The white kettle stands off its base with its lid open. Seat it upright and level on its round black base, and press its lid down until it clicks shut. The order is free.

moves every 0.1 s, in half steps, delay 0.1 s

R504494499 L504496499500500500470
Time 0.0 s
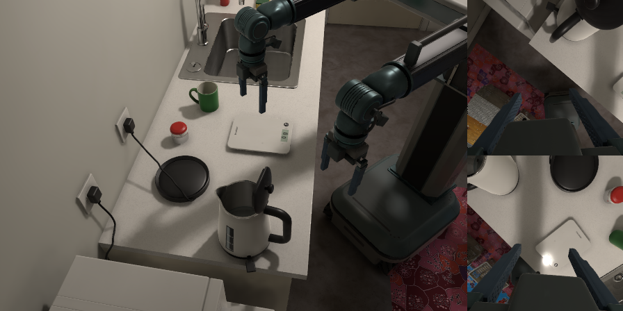C550 R503694456500600500443500582080e525631471 L549694387500600500444500583080e572631400

R502496506499500502500 L494496500499504502500
R508494512495502505500 L495496495496508507500
R516492521492504510500 L494494491493514512500
R519490530490504515500 L483492490490522517500
R516490537488504518500 L473490491489526522500
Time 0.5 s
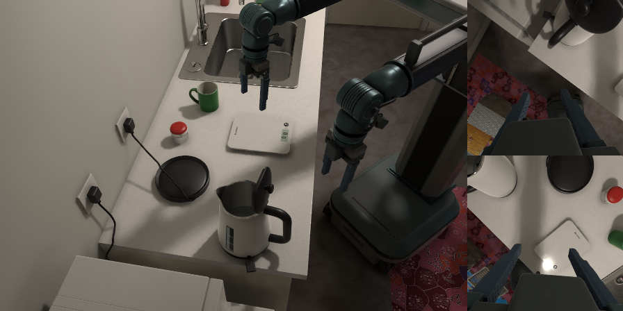C550 R504694459494600496445500584080e528631475 L546694386494600496451500587050e573631401

R513488540488506518500 L471488491489526522500
R511486541489506520500 L471486491491526521500
R510484539489506520500 L469484492494526522500
R510484539491506519500 L467482492494526524500
R513482540491506519500 L469480494494526524500
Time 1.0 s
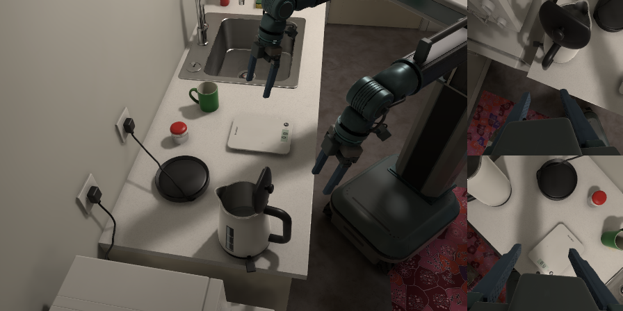C550 R507691471475596486450500586080e545631494 L536691384470595493477500597050e578631402

R513480540491504519500 L471478493496526524500
R513478540490504517500 L471476493496526524500
R513476540489506520500 L471474493498526523500
R513476540489506520500 L472472495498526523500
R515474539491506519500 L472470497500526525500
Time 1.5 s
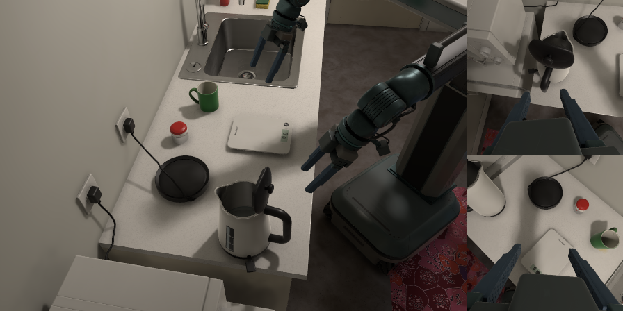C550 R509687481460589479454500589080e556631506 L528686382451587499499500600050e581631398

R515472539491506519500 L472468497502526524500
R513470540491506519500 L472466497502526524500
R513470540491504519500 L474464497504526524500
R513468540493504519500 L474462497506526523500
R515466541493506521500 L474460497506526523500
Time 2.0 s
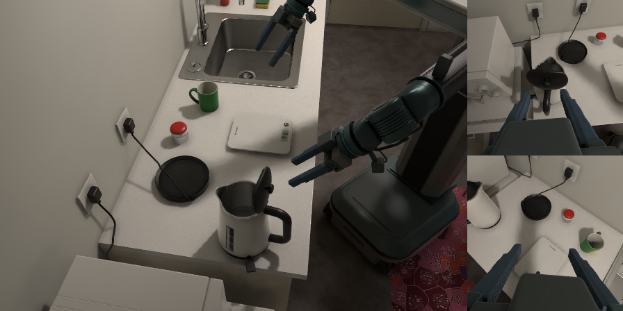C550 R512680492444578473458501591080e570631519 L520678382435574516523500597050e583631389

R514468536493506519500 L479464498505522519500
R511474526493504514500 L485472500504518515500
R506484515 L492480500503510510500
R503492505
hold
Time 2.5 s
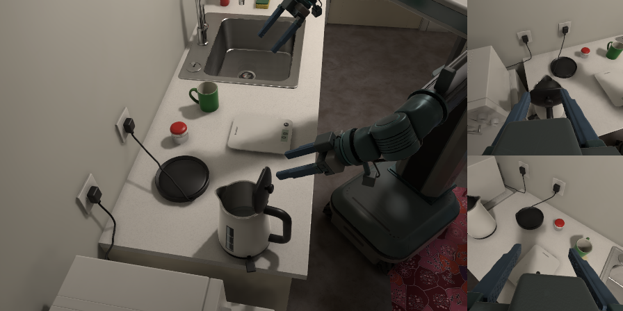C550 R514675500434570472461500592080e579631528 L515671382429564529538500592050e581631380

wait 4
L506496498
hold
hold
hold
R504498501 L504498499
R504508501e491510498 L504508499e491510496
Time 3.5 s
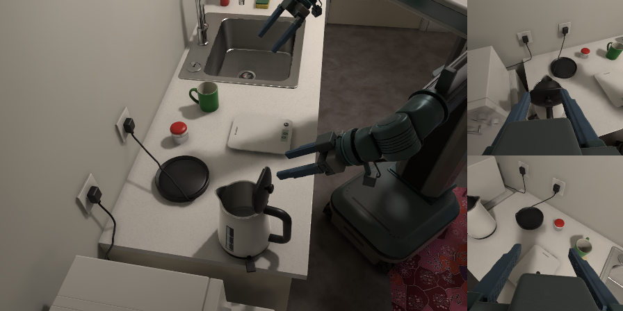C550 R514675500434570472461500592080e580631528 L515671382429564529538500592050e581631379

R504522499e493526498 L504522499e491526496
R504536499e491538496 L504536499e489538497
R504548499e488544495 L504548499e487544497
R504554499e486544493 L504554499e485544498
R502552499e486544495 L502550501e485544498
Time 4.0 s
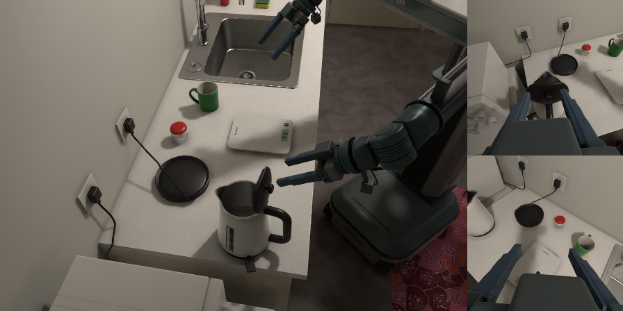C550 R514682500435570472461500592080e579638528 L515679382429565529538500593050e581638379

R502548499499500504500e488544495 L502548501e487544497
R502546499e489544497 L504548499e489544497
R503546497e489544497 L504546499e490544494
R503548497e489544497 L504546499e490544494
R504548499e489544497 L504546499e491544496
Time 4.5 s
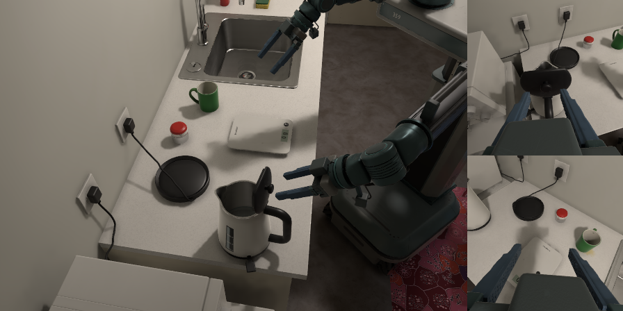C550 R514697500435571472461500592080e579653527 L515693382430565529538500592050e580653380

R502544499e491544498 L504544499e490544494
R502534499e496544501 L504534499e494544493
R504520499e496530501 L502520499e494530493
hold
hold
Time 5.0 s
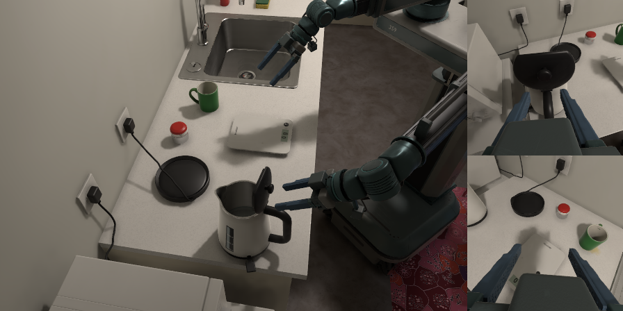C550 R514706500434570472461500592080e580662528 L515702382429564529538500593050e581662379

L504494499
hold
hold
L491498505
L478498510
L463498518
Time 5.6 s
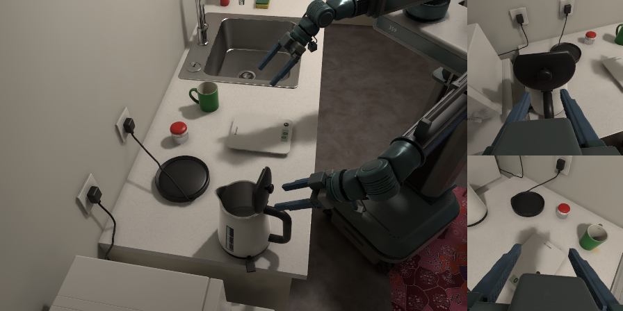C550 R514706499434570472461500592080e580662528 L514702382429564529538500593050e580662380

L454498521
L448500522499502498500
L448504522499502496500
L449510520498500492500
L452516521495500489500
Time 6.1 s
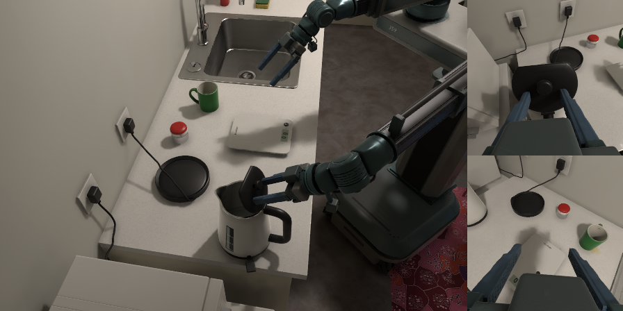C550 R514706500434570472461500592080e580662528 L501703388430565529539500592050e567662384

L459520517494500487500
L467522515494500485500
L479522508493498483500
L487518506494498485500
L496508501
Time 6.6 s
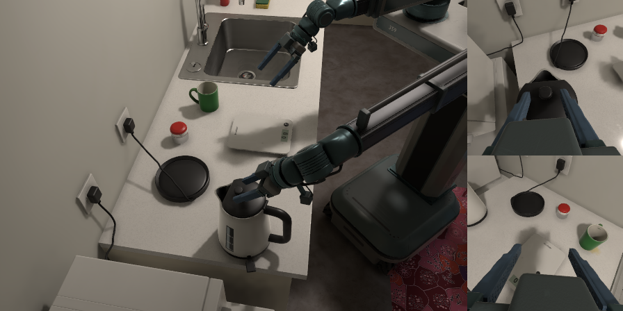C550 R514706500434570472461500592080e580662528 L490710392440576525538500592050e550662390

hold
hold
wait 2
L502496501500502500500
hold
L502496499500500500500
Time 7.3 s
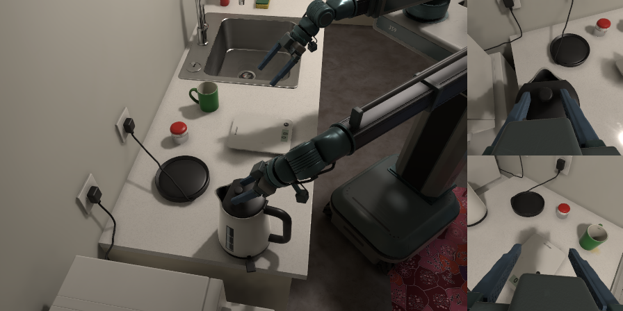C550 R514706500434570472461500592080e580662528 L490711393442578524538500592050e549662390

hold
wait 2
L504500501499500496500
L504504499497500495500
L502506499496500493500
L502506499498500492500
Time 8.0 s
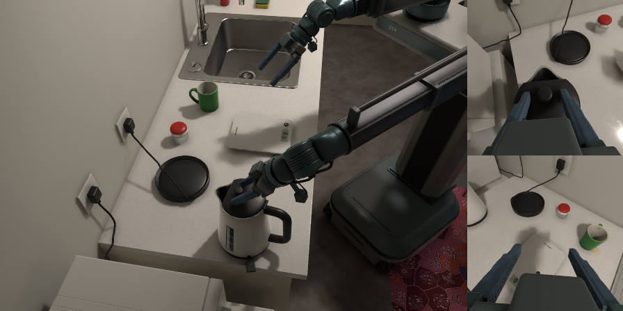C550 R514706500434570472461500592080e580662528 L489712393444580523538500592050e548662391

R502498499 L502508499497500490500
L504510499495500491500
R501498498 L502496499501500502500
hold
hold
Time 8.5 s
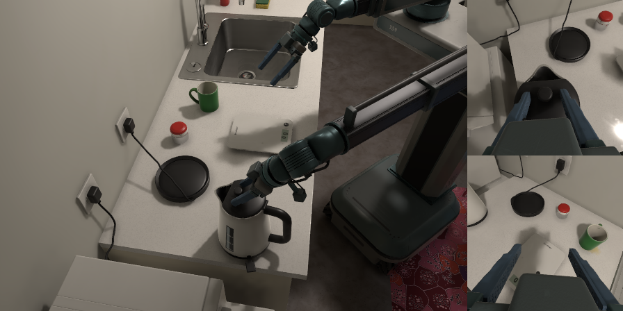C550 R514706499434569472461500592080e580662528 L489713393446581523538499592050e546662391

hold
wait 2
L506490498499500504530
L513484494501500510500
L536480486503500510500
L559482480504500507500
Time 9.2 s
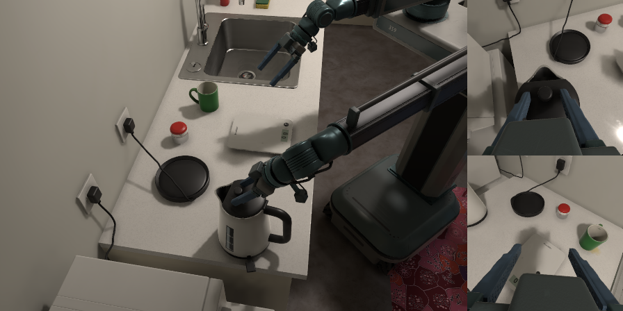C550 R514706499434569472461500592080e580662528 L490712392444579523538500592050e549662390

L572486474502500506500
L575490471
L564494475
L547496481
L526496489
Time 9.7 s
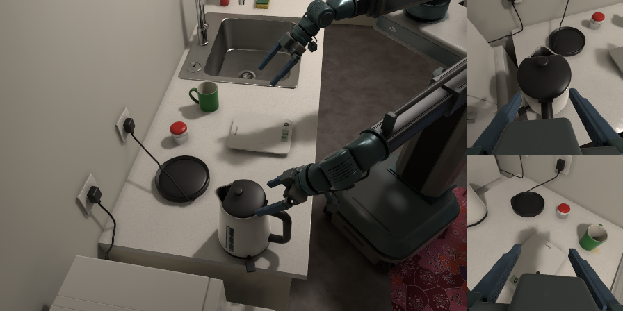C550 R514706499434569472461500592080e580662528 L507710386440576524538500592080e566662385

hold
hold
hold
R504500501 L502500501
R504510501e491512498 L504510501e491512496
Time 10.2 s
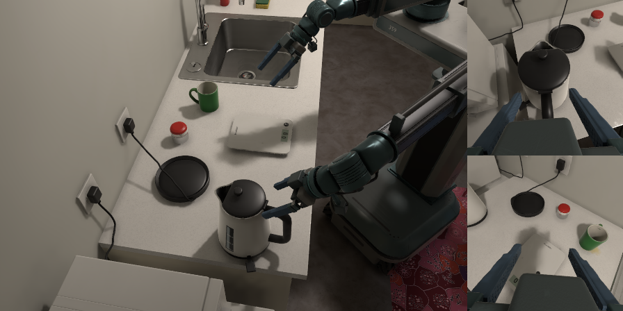C550 R514706499434569472461500592080e580662528 L510710385441577524538500592080e569662384

R504524499e491528498 L504524499e491528496
R502538499e489538497 L501538498e489538497
R502550499e486544495 L502548499e485544498
R502554499e484544494 L502554501e485544500
R501552498e486544495 L504552499e487544499
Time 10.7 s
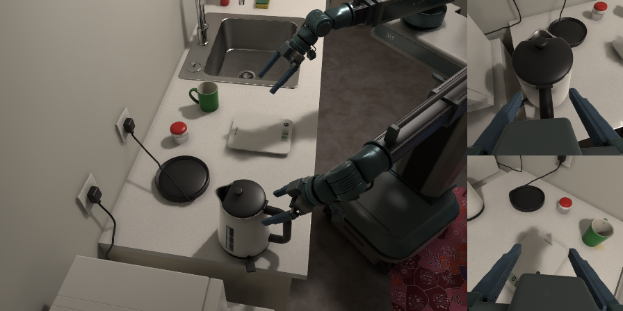C550 R514715500435570472461500592080e579670528 L510720385441577524538500592080e569670384

R504550499e489544497 L504548499e489544497
R504548499e491544498 L504546499e491544496
R504546499e491544498 L504546499e491544496
R502546499e491544498 L502546499e491544496
R502546499e489544499 L502548499e489544497
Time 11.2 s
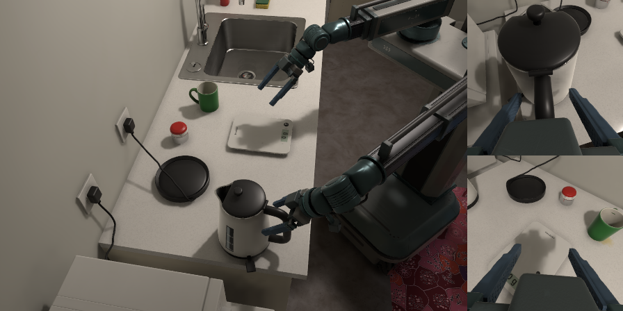C550 R514728500435571472461500592080e579682527 L510732385442578524538500592080e568682384

R502542499e491544498 L502542499e493544496
R502532499e498542501 L504532499e498542494
R504518499e496524499 L504516499e497524495
R504502499
hold
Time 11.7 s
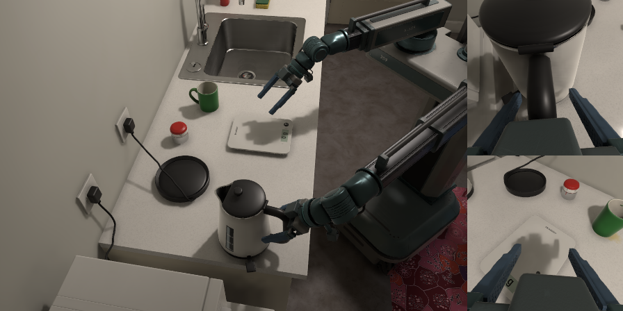C550 R514737499434570472461500592080e580693528 L510741385441577524538500592080e569693384

hold
hold
L500496500500500500460
L498496501500500500460
L498496501500500500460
hold
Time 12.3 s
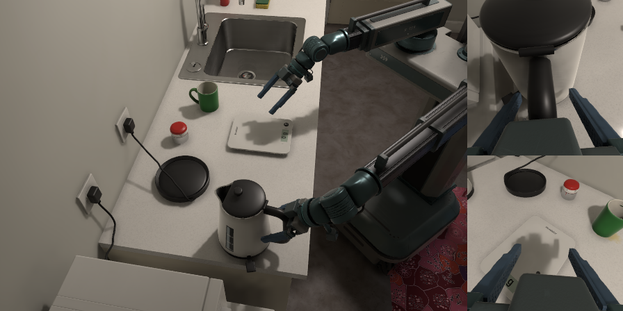C550 R514737499434570472461500592080e580693528 L509741385441577524538500592079e568693384

L502496501500500500460
L504496501500500500460
L504496499500500500460
hold
hold
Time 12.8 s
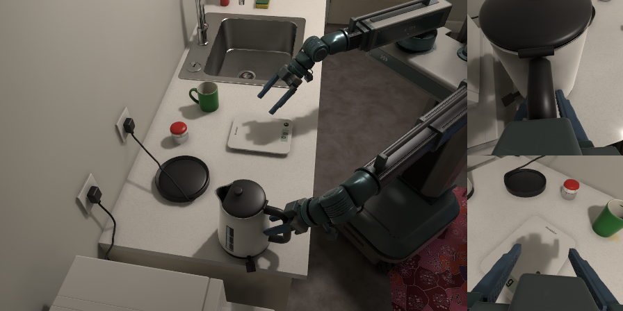C550 R514737499434570472461500592080e580693528 L509741385441577524538500592028e568693384

hold
hold
hold
R502492499 L500490500
R502480499e491482498 L500478500e491482496
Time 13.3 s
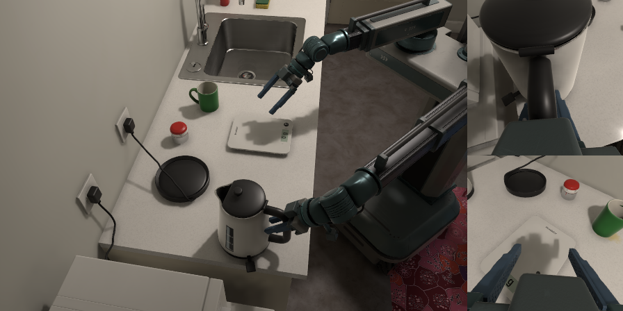C550 R514737499434570472461500592080e580693528 L509741385441577524538500592024e568693384

R504464501e493468498 L502462501e491468498
R506456500e494462500 L504450501e497462497
R506462500e491468498 L504450501e502468493
R504478501e491484498 L506458498505500511500e504484491
Re491496498 Le502496493
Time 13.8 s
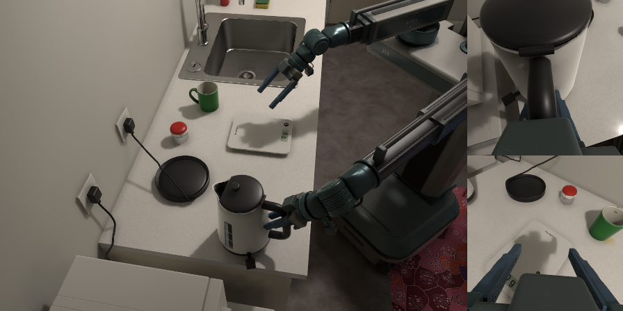C550 R514729499434570472461500592080e580685528 L509735385443579524538500592024e567685385

hold
R504498499 L504486501
hold
L504484501503500510500
L500482506
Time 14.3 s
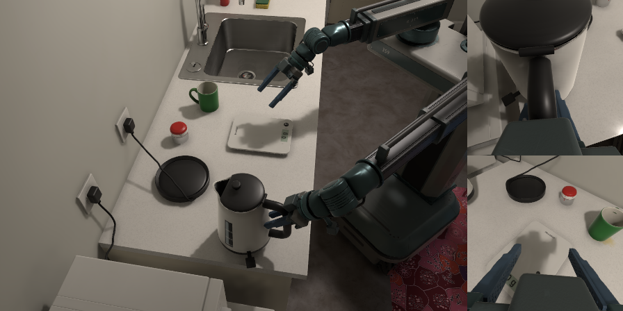C550 R514729499434570472461500592080e580685528 L509734385442578524538500592024e568685384

L492480517505500509500
L478480535507502511500
L468478550
L459480563505500511500
L453480571505502509500
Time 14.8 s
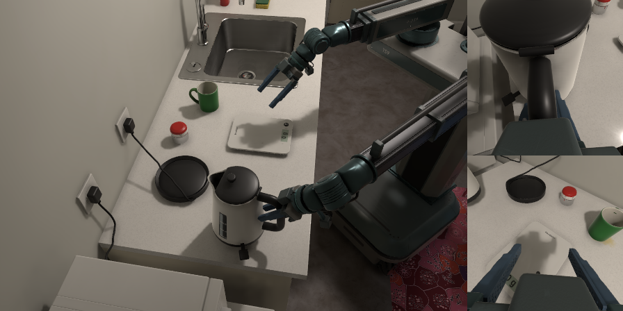C550 R514729499434570472461500592080e580685528 L504733392440576526539499592024e564685389

L450482574506502509500
L450482574
L450482574505502509500
L450480574
L450480574506502509500
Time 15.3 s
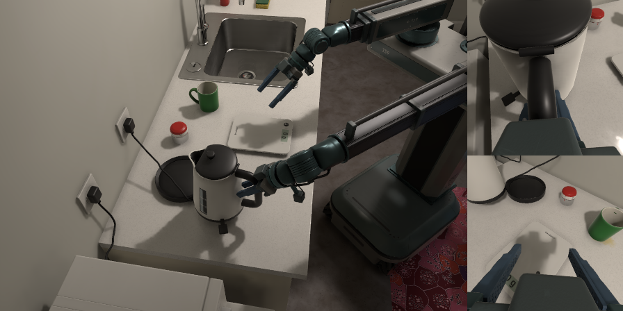C550 R514729499434570472461500592080e580685528 L490733412439575528540498592024e552685406

L451480573
L449482572505502509500
L449480566505502509500
L455480556
L464480545
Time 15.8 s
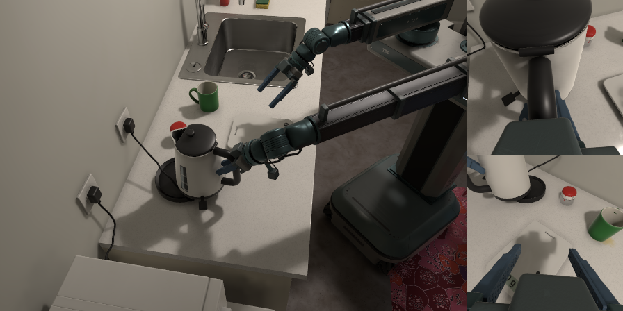C550 R514729499434570472461500592080e580685528 L473732433439574530541497591024e536685424

L475482530505502509500
L486480518
hold
L503482503
hold
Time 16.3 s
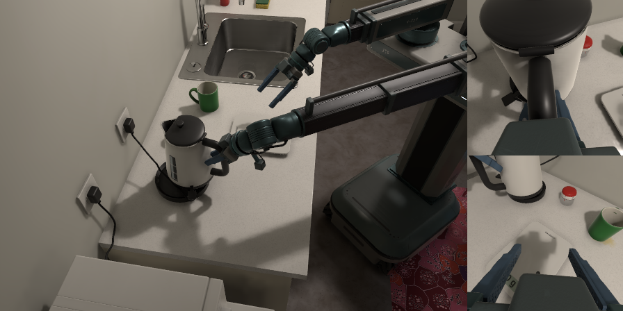C550 R514729499434570472461500592080e580685528 L468732439439573531542497591024e532685427

hold
hold
hold
R504496501 L504484499
R504498501 L504486499
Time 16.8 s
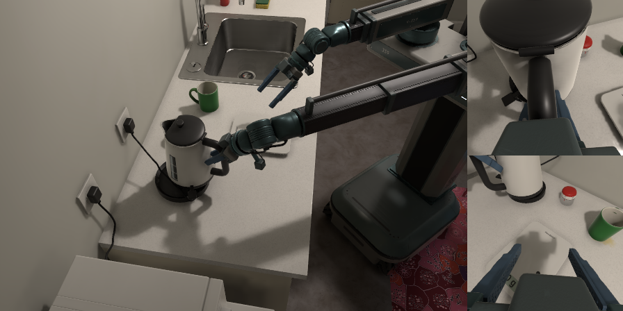C550 R514729499434570472461500592080e580685528 L468732439439573531542497591024e532685427

R504500499 L504488499
R504500499 L504490499
R504500499 L504488501504498507500
R506502500 L504492501
R504504501 L504494501
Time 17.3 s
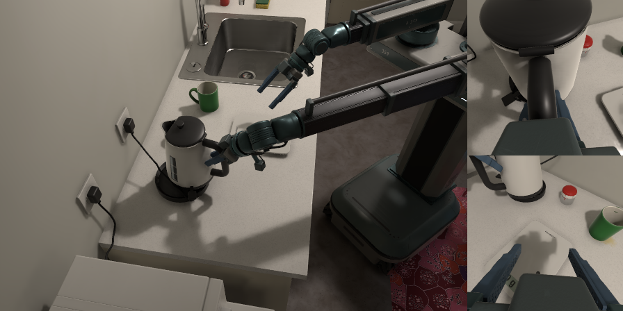C550 R514730499434569472461500592080e580686528 L468733439439573531541496591024e532686427

R504502499 L504492499
R504502499 L504492499
R504504499 L504492499
R504504501 L506492498
R502506499 L504496499
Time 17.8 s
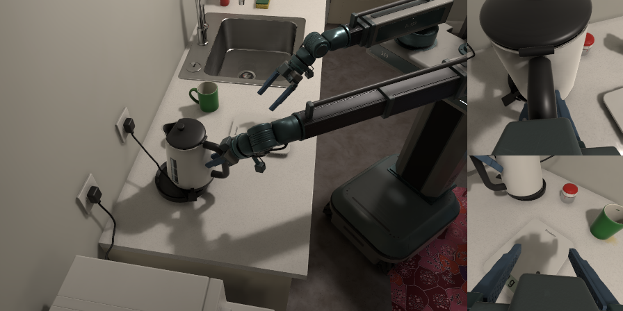C550 R514733499434569472461500592080e580689528 L468735439438572531541497591024e532689427

R502506499 L502500499
R502496499500500500500e491498498 L503488497503500505500e495498497
L501488498503500505500
hold
L502488499
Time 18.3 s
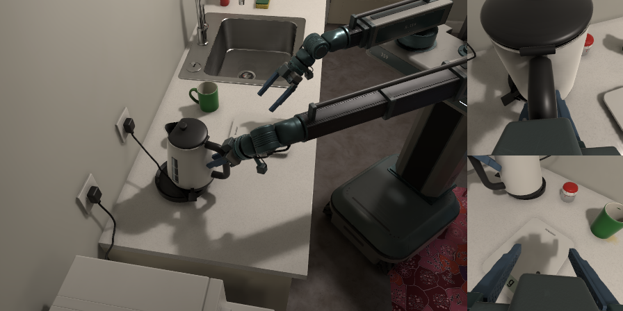C550 R514734500434569472461500592080e580690528 L469735439437571531541497591024e533690427

hold
hold
L498488501503490505500
L495488503503482505500
L493490506503478505500
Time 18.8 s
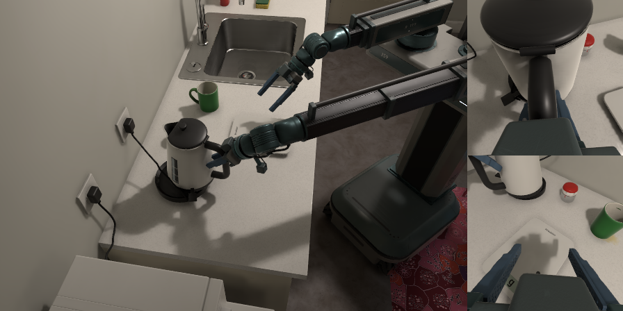C550 R514734500434569472461500592080e580690528 L468735439436572528537497593024e534690430

L493490506503476505500
L491490506504476507500
L491490505506478507500
L487490506506478507500
L487490506504476507500
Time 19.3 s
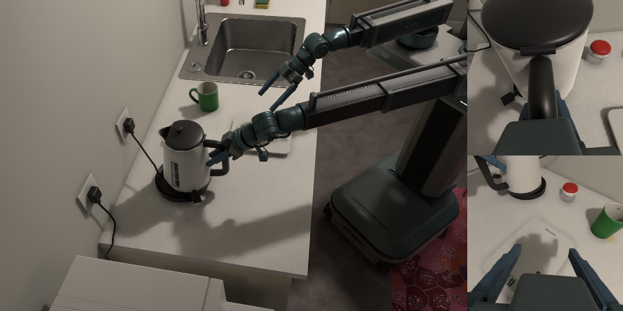C550 R514733500434569472461500592080e580690528 L467735441432572515519497598024e535690438

L484490509502474508500
L483488507504474507500
L493484504502484508500
hold
hold
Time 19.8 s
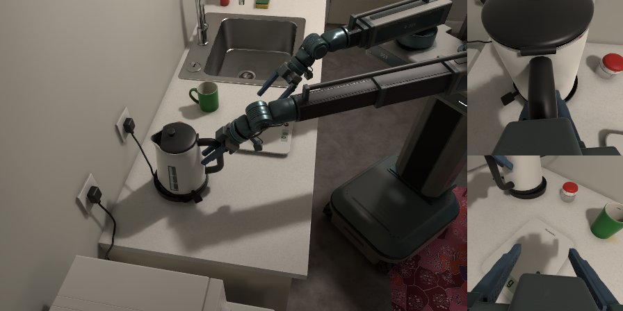C550 R514734500434569472461500592080e580690528 L462736443431572503499495600024e532690446

hold
L504482499498498509500
L501482502
R504494499 L497484505
L493486506496500507500
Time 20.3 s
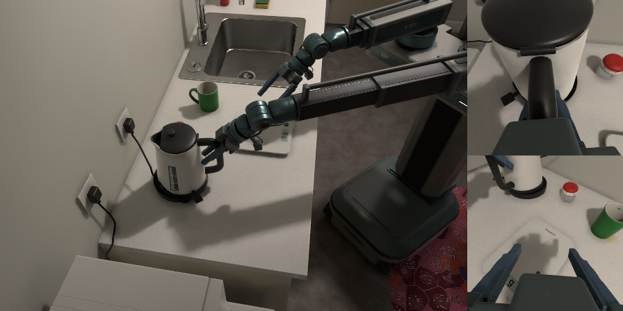C550 R514734500434569472461500592080e580690528 L462736443431572502499496600024e532690447

L493486506493500506500
L495488505495500505500
L497488505497502505500
L495492505497502505500
L504488499502500508500
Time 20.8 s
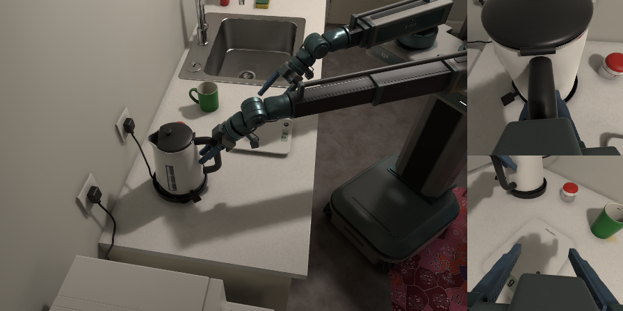C550 R514734499434569472461500592080e580690528 L460737444433574499498499600024e528690449

L504486499503500510500
hold
L502486501
hold
hold
